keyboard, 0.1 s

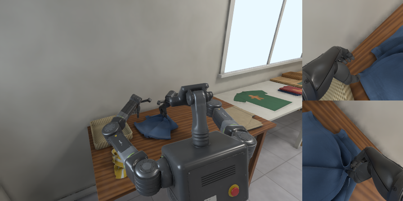R 73 659 1107, 7 99 -11, -52 14 84, 0, tips 15 29 123, 21 44 123, 4 45 124, -12 47 122, -28 88 110. L -140 605 1076, -3 99 13, 22 13 -97, 52, tips 15 -13 124, 21 -80 126, 4 -81 126, -13 -80 122, -27 -83 109. Base. Camera 701, -2 41 91, 100 5 0

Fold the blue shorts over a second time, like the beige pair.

R> x1 L> d4 r9 s8 q1
